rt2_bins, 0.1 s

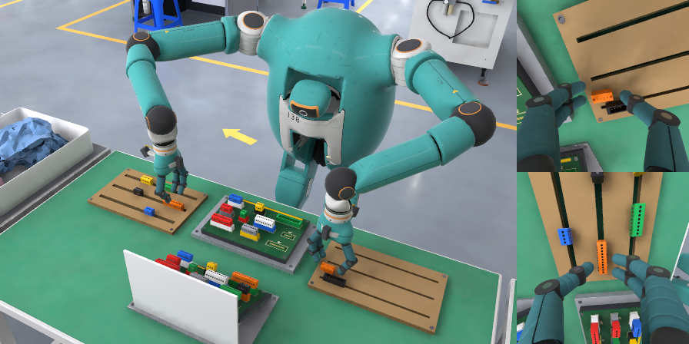R 474 -259 60, -5 0 -100, -100 0 5, 26, tips 0 -22 145, 12 21 146, -12 21 147. L 496 207 36, 0 0 -100, 33 94 0, 48, tips 0 33 145, 12 -32 147, -12 -32 146. Base. Camera 1302 399 880, -73 -35 -58, -44 90 2

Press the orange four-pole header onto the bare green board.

0 128 128 128 128 128 128 203 128 128 128 128 128 128 128 128 128 128 128 126 128 128 128 157 128 128 128 128 128 128 128 128 128 128 128 128
